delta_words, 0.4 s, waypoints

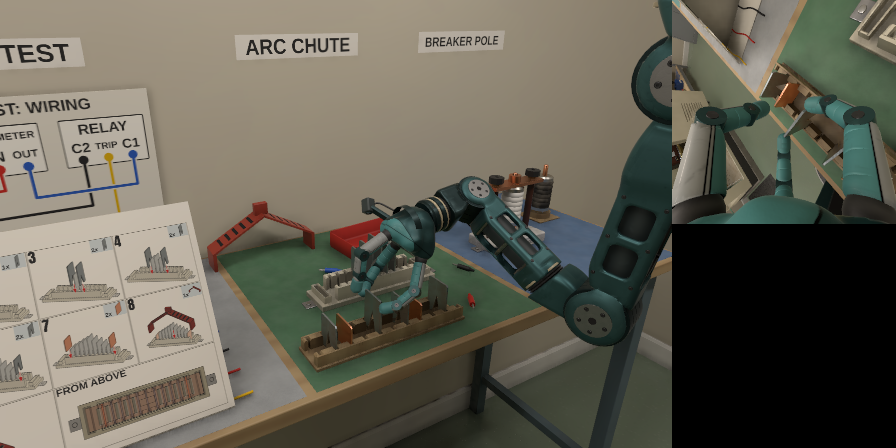R 51 406 697, -58 74 -33, 65 67 36, 50, tips 0 -28 150, 31 18 152, -31 18 152. Base. Camera 1361, 0 38 93, 100 1 0

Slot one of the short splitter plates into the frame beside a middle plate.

R left 10 up 45 away 42 close 15t500499500i491495497m508495497 B500500500
